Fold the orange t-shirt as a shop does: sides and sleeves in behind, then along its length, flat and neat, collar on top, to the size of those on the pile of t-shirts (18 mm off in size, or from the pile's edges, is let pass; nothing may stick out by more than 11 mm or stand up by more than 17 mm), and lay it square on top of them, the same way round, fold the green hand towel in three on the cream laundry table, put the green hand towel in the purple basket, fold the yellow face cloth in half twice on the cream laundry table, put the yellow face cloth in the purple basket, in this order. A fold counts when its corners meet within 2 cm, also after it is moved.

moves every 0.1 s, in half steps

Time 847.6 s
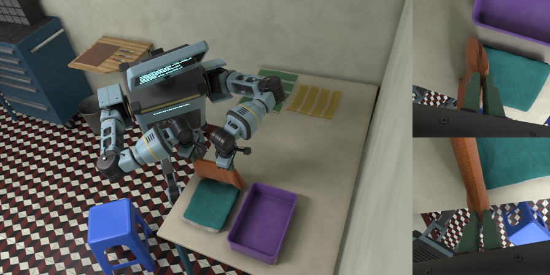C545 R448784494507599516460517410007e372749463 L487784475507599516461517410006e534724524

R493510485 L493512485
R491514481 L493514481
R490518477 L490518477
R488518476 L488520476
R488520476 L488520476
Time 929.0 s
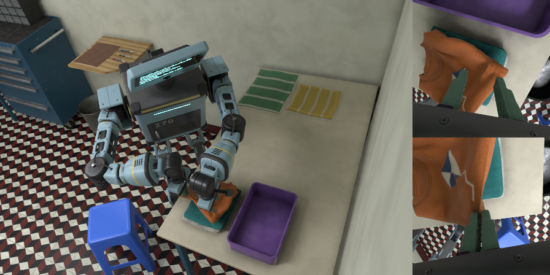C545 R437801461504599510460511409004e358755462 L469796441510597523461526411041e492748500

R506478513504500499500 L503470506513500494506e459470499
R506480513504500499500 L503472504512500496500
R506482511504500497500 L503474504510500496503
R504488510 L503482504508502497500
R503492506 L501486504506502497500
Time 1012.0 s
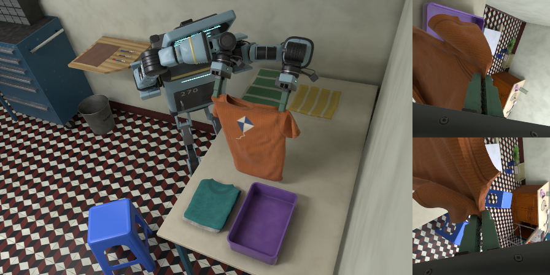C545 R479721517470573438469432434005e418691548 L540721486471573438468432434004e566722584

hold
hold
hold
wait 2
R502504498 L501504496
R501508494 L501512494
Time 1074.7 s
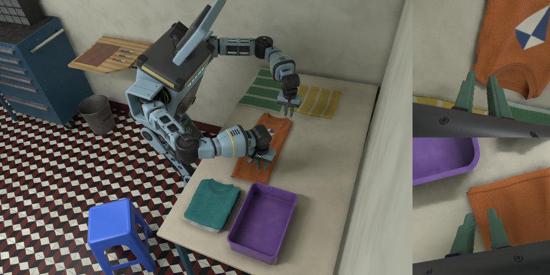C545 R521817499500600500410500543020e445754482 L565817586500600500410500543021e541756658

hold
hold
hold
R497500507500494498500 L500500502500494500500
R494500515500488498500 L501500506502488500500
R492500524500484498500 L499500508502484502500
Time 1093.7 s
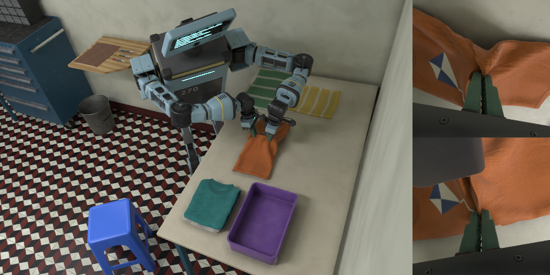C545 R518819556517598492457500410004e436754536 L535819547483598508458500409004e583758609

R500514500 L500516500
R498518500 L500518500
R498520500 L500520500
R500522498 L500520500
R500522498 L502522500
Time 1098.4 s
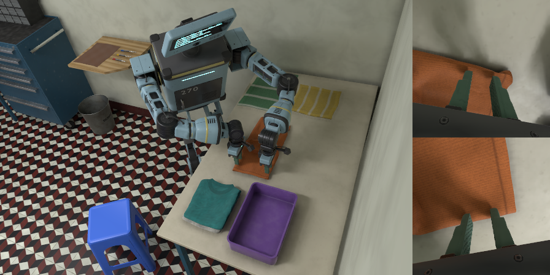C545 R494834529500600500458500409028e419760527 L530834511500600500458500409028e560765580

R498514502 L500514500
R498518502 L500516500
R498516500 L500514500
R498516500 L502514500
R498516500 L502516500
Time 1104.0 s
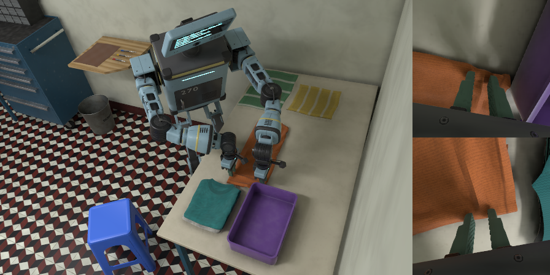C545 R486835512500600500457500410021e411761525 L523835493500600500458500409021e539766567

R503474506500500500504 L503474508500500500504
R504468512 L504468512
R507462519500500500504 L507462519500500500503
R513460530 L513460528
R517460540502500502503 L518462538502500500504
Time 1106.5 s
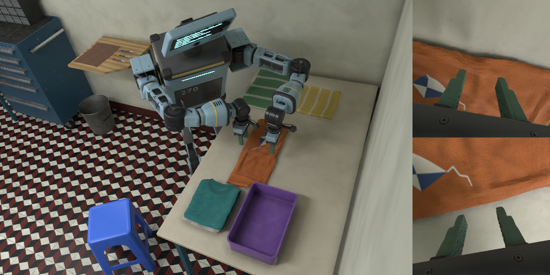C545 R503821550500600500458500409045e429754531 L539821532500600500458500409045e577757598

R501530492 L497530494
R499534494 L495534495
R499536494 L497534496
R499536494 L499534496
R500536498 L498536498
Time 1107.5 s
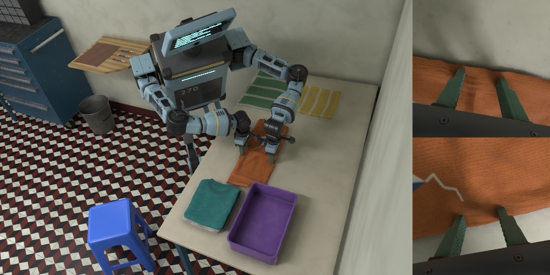C545 R503838549500600500458500409048e429763533 L539838531500600500457500409048e574764596

R500510500
hold
hold
R500504498500500502494 L500504500500500500494
hold
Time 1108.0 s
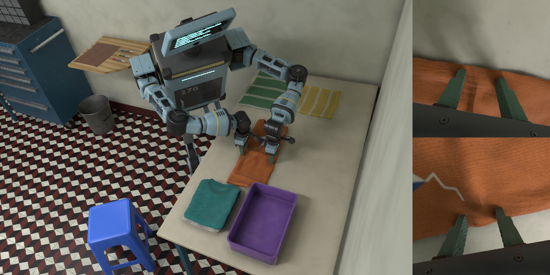C545 R503838549500600500458500409042e429764533 L538838531500600500457500409042e574765596

hold
hold
R500506498500500500494 L502504502502500500493
hold
L500504500500500500500
hold
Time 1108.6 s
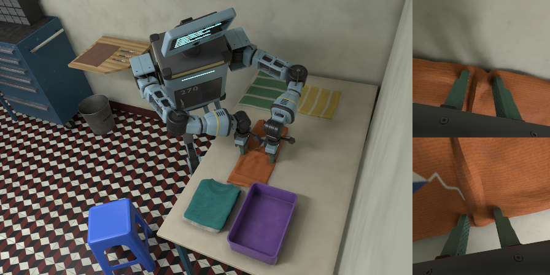C545 R503839549500600500458500409036e429764533 L539838531500600500457500409035e574765596

hold
R498504498500502500493 L500504500500500500494
hold
hold
R500506500500500502494 L502504502500500500494
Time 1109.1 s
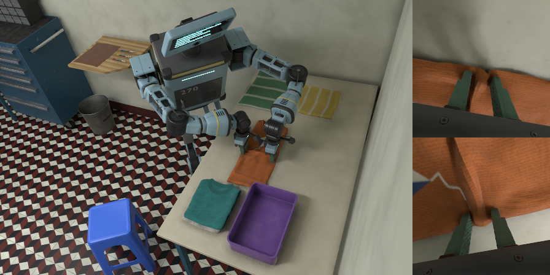C545 R503838549500600500457500410024e429764533 L538838530500600500457500409024e574765596

hold
hold
R500504498500500500494 L500504500502500500494
hold
hold
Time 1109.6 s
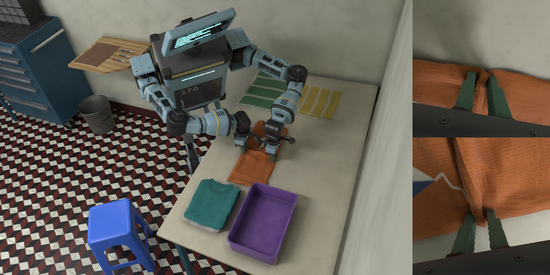C545 R503838549500600500458500409019e429764533 L539838530500600500457500409018e574765596

R498506498502500500493 L500504502500500500493
hold
hold
R500506500500500502494 L500504500500500500494
R500506500500500502494 L500504500500500500494
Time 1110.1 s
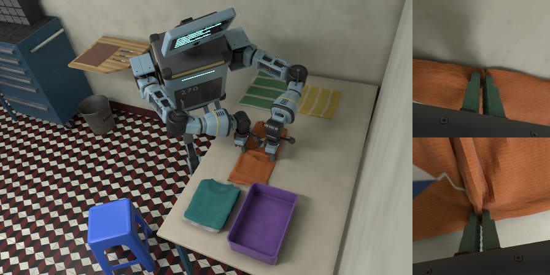C545 R503838549500600500458500409005e429764533 L538838530500600500457500410006e574765596

hold
hold
hold
R500506498500500500490
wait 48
R498500500 L502500502
R498496500 L502494502
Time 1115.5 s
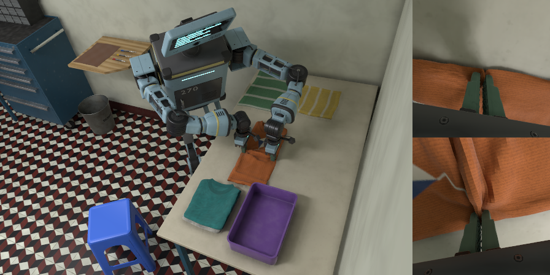C545 R503838549500600500458500409004e429764533 L539838531500600500457500410006e574765596

R500492500 L502490500
R500488500 L500488500
R500486500 L500488500
R498488500 L502488500
R498488500 L502488500
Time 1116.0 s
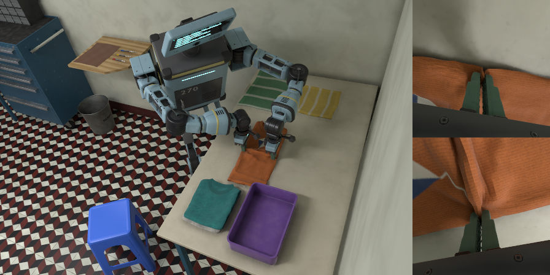C545 R503835549500600500458500409004e429762532 L539835531500600500457500409006e575763596

R500490500 L500488500
R500494500
hold
hold
R502502500500500500512 L500502500500500500510
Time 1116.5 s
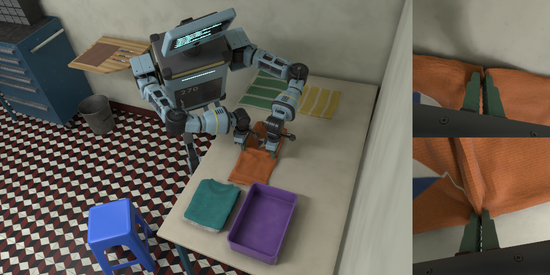C545 R503834549500600500458500409004e429761532 L539834531500600500458500409006e575763597

R502502500500500500526 L498504500500500500524
R504502499 L496504501
R506502497500500500512 L494502503500500500513
R515500493497500494500 L489500506503500504500
R524498488494500489500 L483498509506500509500
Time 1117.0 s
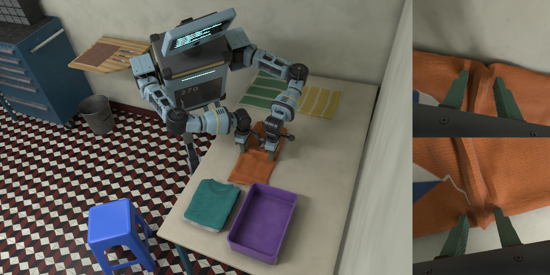C545 R505834548502600499458500409038e429761533 L537834531498600501458500409038e575763596

R530502485494500489500 L479500509506500513500
R532508485494500489500 L477506510506500513500
R521514491 L485514507
R508518497499500496503 L494518503500500502503
R500518500 L500518502
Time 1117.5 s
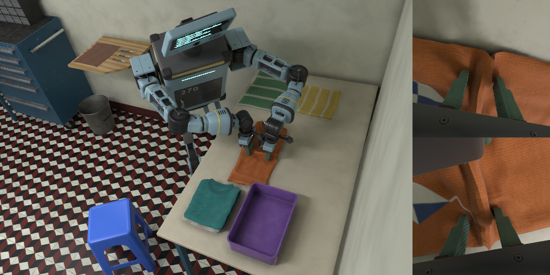C545 R511837545509599496458500409041e431763534 L533836533490599504458500409041e574765596

R498516500 L500516500
R500510500500500500497 L500510500500500500497
hold
R498506500500500502490
hold
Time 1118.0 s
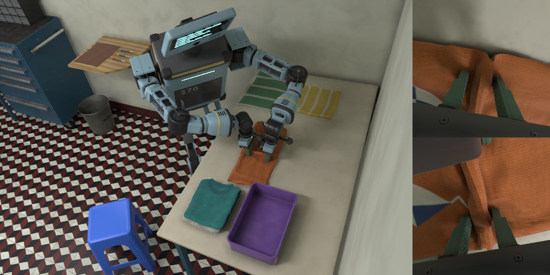C545 R511838545510599496458500409031e431764534 L533838533490599504458500409038e574766596

R498506498500500500509
hold
L500504500500500500503
R500506500
hold
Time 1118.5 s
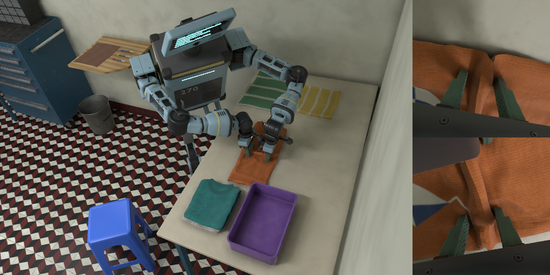C545 R511838545510599496458501409040e431764534 L533838533490599504458500409041e574766596

L502504500502500500497
hold
R500506500500500502494 L500504500500500500493
hold
hold
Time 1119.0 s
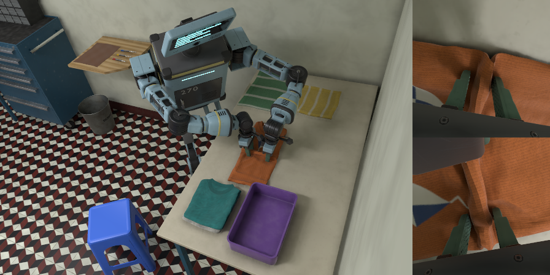C545 R511838545509599496458500409034e431764535 L533838533491599504458500409033e574766596

hold
R498506498500500500494 L500504500500500500494
hold
hold
R498506498498500500493 L500504502500500500494
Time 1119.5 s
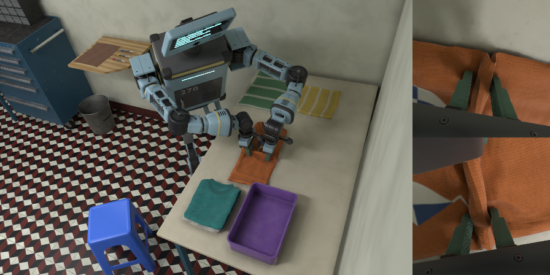C545 R511838545510599496458500409028e431764534 L533838533491599504458500409028e574766596

hold
hold
hold
R500506500500500502494 L500504500502500500494
hold
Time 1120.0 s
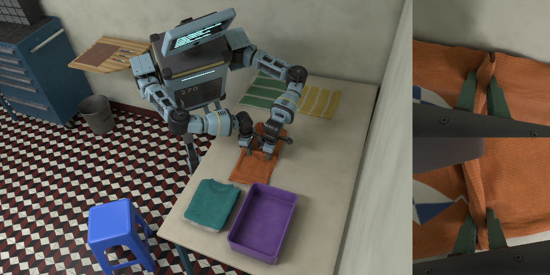C545 R511838545509599495458500409016e431764534 L533838533491599504458500409016e574766596

hold
hold
R498506498500500500494 L500504500500500500494
hold
hold
hold
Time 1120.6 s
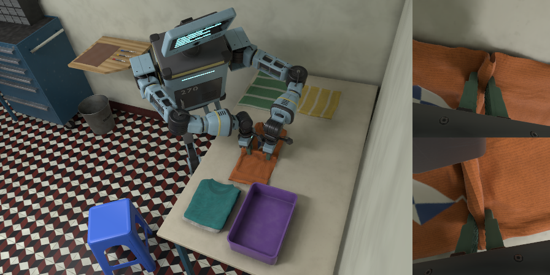C545 R511838545510599495458500409012e431764534 L533838533491599504458500409011e574766596

R500506498500500500494 L502504500500500500494
R500506498500500500494 L502504500500500500494
hold
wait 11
R500498500 L500498502
R500490500 L500490502
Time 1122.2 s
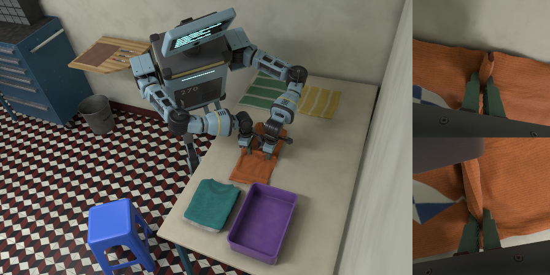C545 R510838545510599496458500409007e431764534 L533838533491599504458500409007e574766596

R500480500 L502480500
R500472502 L502472500
R500466502 L500466502
R500464502 L501462504
R501462504 L503462504
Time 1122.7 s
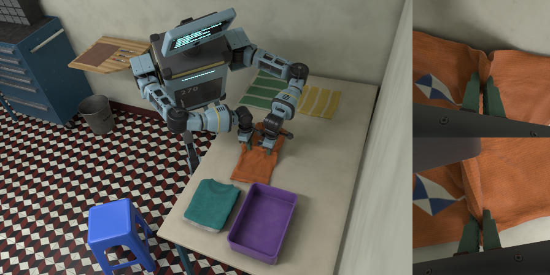C545 R511829546510599495458500409007e431759533 L533829534491599504458500409007e575763597

R501462504 L502462502e507476503
R503460504 L502462502
R503462504 L503462504
R503464506 L503464506
R503462506 L503462506
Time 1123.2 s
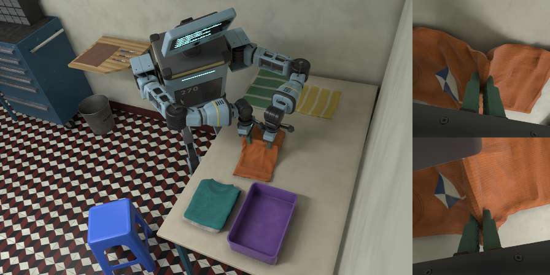C545 R511819547510599495458500409007e431754532 L534818535491599504458500409007e577757598

R503462508 L503462508
R503462506 L503464508
R503462508 L503464508
R503464508 L505462505
R503462508 L505462505
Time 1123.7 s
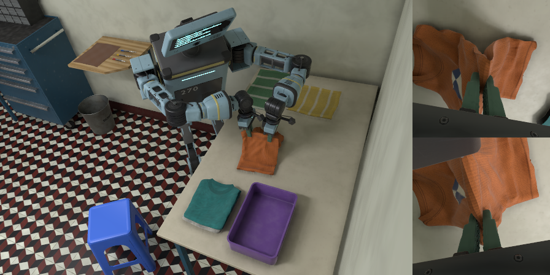C545 R512808548510599495458500409007e431748533 L535808536491599504458500409007e579753600

R503462508 L503462508
R503462508 L503464508
R505462507 L505462507
R503462508 L503462508
R503462508 L503462508
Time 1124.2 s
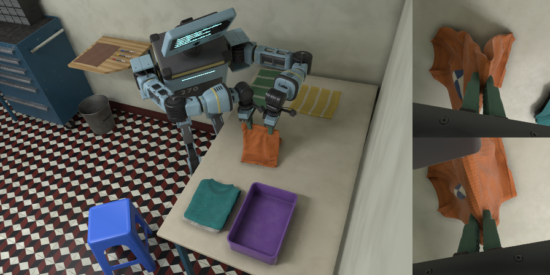C545 R513798551509599495458500409007e432743533 L536798538491599504458500409007e580749602

R503462508 L503462508
R501462508 L503462508
R501460508 L501462508
R501462508 L501462508e503480506
R501462508 L503462508e500478502
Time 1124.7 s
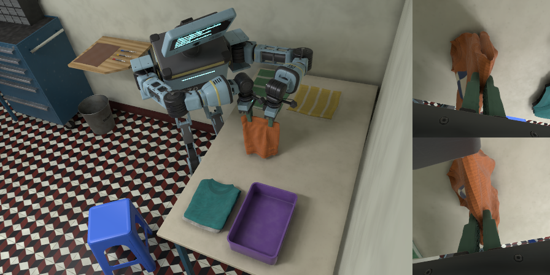C545 R514787553509599496458500409007e433737535 L537787541490599504458500409007e581745603

R502464510 L501462508e500482502
R501464508 L501464508e501482504
R497466509 L500466510
R494464511 L494466513
R488466514 L488468514
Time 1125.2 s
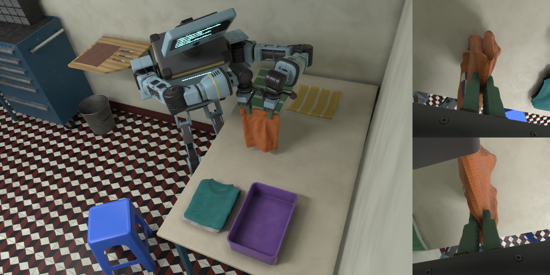C545 R513778555509599496458500409007e434732536 L536778543490599504458500409007e581740604

R482466515500498500500 L485466517
R479470518 L479468520
R477474520 L477474520
R477480520 L479480522
R477484520 L479486522502498500500
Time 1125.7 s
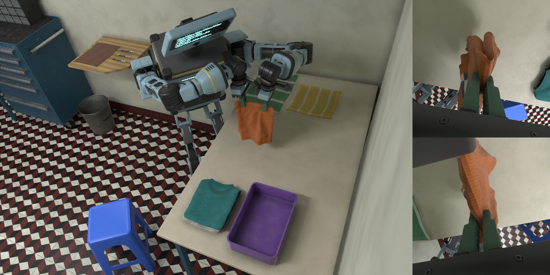C545 R507770560510599496459500409007e430727535 L530770549490599504458500409007e581737605

R475488522500498500500 L477488522
R474490525 L474488525
R474492525e485484496 L474490525
R473494523e485486496 L474494525500498500500
R475496520 L475496522
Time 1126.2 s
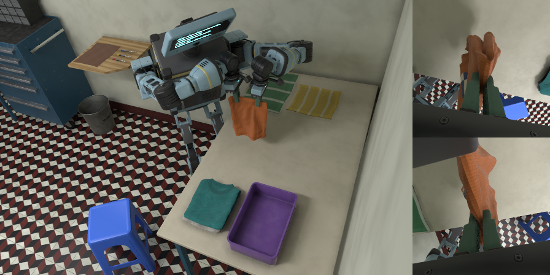C545 R500768567510599496459500409007e427724534 L523768555491599505460500408007e580735605

R479498518500498502500 L481498517
R486496512 L486496512
R493500507 L493500507
hold
hold
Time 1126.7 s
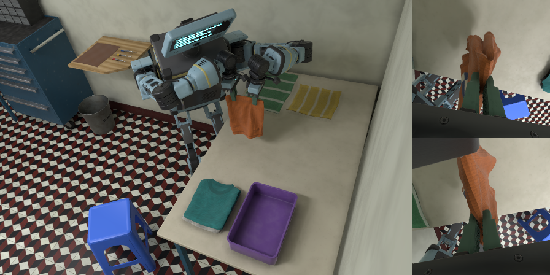C545 R497768569509599496460500408007e425724533 L520767558490599505460500408007e580735604

hold
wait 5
R499506504 L498506502
R497514507 L499514506
R497522509 L497522509
R495526509 L495528509
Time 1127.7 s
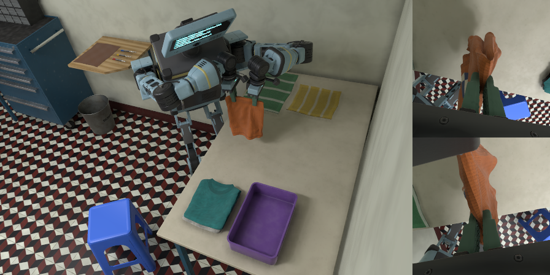C545 R497770570509599496460500408007e426725533 L520770559491599505460500408007e581736605

R493532507 L495534509
R493536505 L495536505e505508507
R492538501 L492538501
R489538498 L491536497
R489536492502500498500 L489534492
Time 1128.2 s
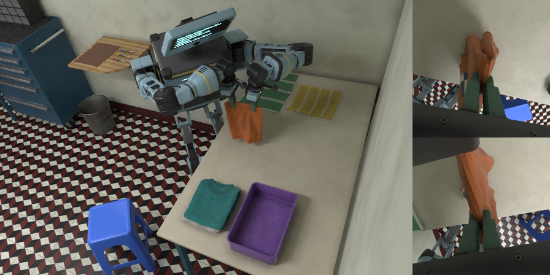C545 R495780571509599496460500408007e425730531 L518780560490599505460501408007e581739605

R488528486504500497500 L488528486502500498500
R484524478506500497500 L484526478506500497500
R483522472508500497500 L483524472508500497500
R483522470506500499500 L483522470506500497500
R485522472506500499500 L485520472504500497500
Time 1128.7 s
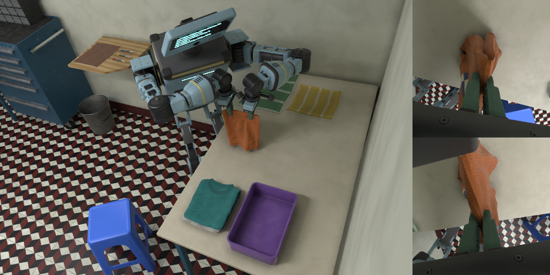C545 R491787565512599501460505408007e417736526 L514787554493599509460506409007e577742597

R488522474 L488520474504500499500
R488522474504500497500 L487522472504500499500
R487522472504500497500 L487524472504500497500
R487524472506502497500 L487524472504500497500
R487524472 L487522472
